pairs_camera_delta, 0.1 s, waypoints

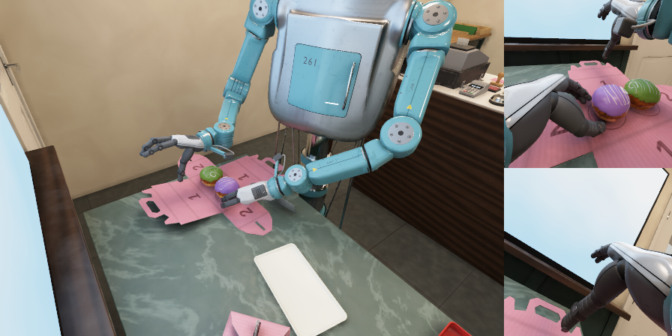R -251 0 830, -60 78 -15, -49 -51 -71, 96, tips 15 -23 117, 21 116 118, 4 116 120. L -55 95 933, -53 27 81, 77 -24 59, 54, tips 20 -15 124, 21 -83 126, 6 -85 125. Base. Camera 641, 3 -81 -58

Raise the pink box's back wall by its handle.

R: position x=-13 y=+3 z=+25 rotation rx=+0.6 ry=+1.6 rz=-8.6 thumb thumb_x=+0 thumb_y=+6 thumb_z=+3 index index_x=+0 index_y=-10 index_z=+5 middle middle_x=+0 middle_y=-8 middle_z=+4 | L: position x=+1 y=+5 z=+5 rotation rx=+0.1 ry=+0.3 rz=-1.2 grip=+7 thumb thumb_x=-4 thumb_y=+6 thumb_z=+0 index index_x=+0 index_y=-1 index_z=+0 middle middle_x=-2 middle_y=+0 middle_z=+1 | base forward=+0 left=+1 turn_left=+0.0
